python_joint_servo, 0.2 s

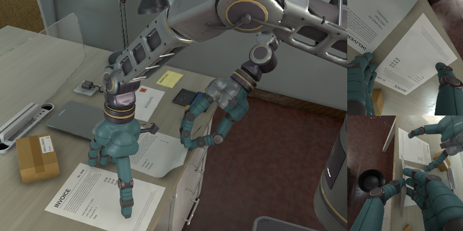R joints 36 61 31 132 -1 -30 -37, 603 21 98, 47 55 -69, 84 -5 54, 0, tips 0 -13 234, 37 4 234, 0 14 236, -37 6 234. L joints 6 63 5 82 -48 42 -15, 782 221 36, 3 11 -99, -66 75 6, 202, tips 0 119 232, 37 -118 235, 0 -116 235, -37 -117 235. Torso joints 148. Camera 421 987 923, 20 -78 -60, -95 -30 7
right.servo_j([0.636, 1.068, 0.538, 2.305, -0.024, -0.516, -0.638])
right.gripper.move(0.000)
right.move_thumb(0.000, -0.013, 0.234)
right.move_index(0.037, 0.004, 0.234)
right.move_middle(0.000, 0.014, 0.236)
right.move_ring(-0.037, 0.006, 0.234)
left.servo_j([0.109, 1.093, 0.082, 1.427, -0.845, 0.738, -0.264])
left.gripper.move(0.202)
left.move_thumb(0.000, 0.119, 0.232)
left.move_index(0.037, -0.118, 0.235)
left.move_middle(0.000, -0.116, 0.235)
left.move_ring(-0.037, -0.117, 0.235)
torso.move(0.148)

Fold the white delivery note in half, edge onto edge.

right.servo_j([0.520, 0.966, 0.494, 2.193, 0.152, -0.255, -0.579])
right.move_thumb(0.000, -0.006, 0.231)
right.move_index(0.037, 0.005, 0.234)
right.move_middle(0.000, 0.006, 0.234)
left.servo_j([0.094, 1.105, 0.071, 1.415, -0.848, 0.757, -0.251])
left.move_thumb(0.000, 0.120, 0.232)
left.move_index(0.037, -0.115, 0.235)
left.move_middle(0.000, -0.116, 0.234)
